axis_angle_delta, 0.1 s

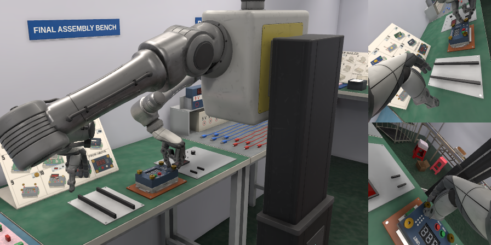R 387 -40 875, 0 1 -100, -92 -40 0, 9, tips 16 33 134, 17 69 135, 7 48 73, -11 45 64. L 462 314 914, 0 0 -100, -64 77 0, 84, tips 11 -1 133, 26 -101 135, 7 -101 135, -11 -43 71. Base. Camera -498 898 1418, 64 -72 -28, -75 -66 0

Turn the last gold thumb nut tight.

right position: 0.0 -0.1 -0.1; rotation: -0.01 -0.01 1.00 29.0; gripper: 0.8; thumb: 0.0 0.1 0.0; index: -0.1 -0.1 0.0; middle: 0.0 0.0 0.8; ring: 0.0 -0.1 0.8
left position: 0.0 0.0 0.0; gripper: 8.4; thumb: 0.0 0.0 0.0; index: 0.0 0.0 0.0; middle: 0.0 0.0 0.0; ring: 0.0 0.0 0.0
